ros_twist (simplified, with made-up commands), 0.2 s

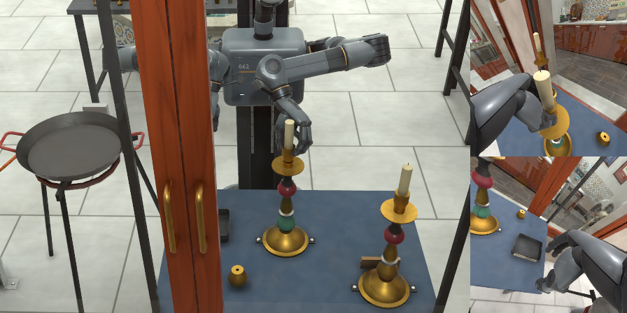R 412 -174 249, 0 0 -100, 95 -32 0, 60, tips 17 8 123, 27 85 125, 6 85 124, -13 40 67. L 631 54 356, 42 -22 -88, -45 -89 1, 28, tips 15 -25 123, 25 -69 124, 6 -70 124, -13 -42 57. Base. Camera 1890 -46 1314, -79 -3 -61, -1 100 -3

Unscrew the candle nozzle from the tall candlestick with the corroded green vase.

right_twist: {linear: {x: 0.000, y: 0.000, z: 0.000}, angular: {x: 0.00, y: 0.00, z: 0.00}}
right_gripper: {position: 0.060}
right_thumb: {thumb_x: 0.000, thumb_y: 0.000, thumb_z: 0.000}
right_index: {index_x: 0.000, index_y: 0.000, index_z: 0.000}
right_middle: {middle_x: 0.000, middle_y: 0.000, middle_z: 0.000}
right_ring: {ring_x: 0.000, ring_y: 0.000, ring_z: 0.000}
left_twist: {linear: {x: -0.004, y: -0.005, z: 0.010}, angular: {x: 0.01, y: -0.01, z: 1.72}}
left_gripper: {position: 0.013}
left_thumb: {thumb_x: 0.000, thumb_y: 0.000, thumb_z: 0.000}
left_index: {index_x: 0.000, index_y: 0.000, index_z: 0.000}
left_middle: {middle_x: 0.000, middle_y: 0.000, middle_z: 0.000}
left_ring: {ring_x: 0.000, ring_y: 0.000, ring_z: 0.000}
cmd_vel: {linear: {x: 0.000, y: 0.000}, angular: {z: 0.00}}
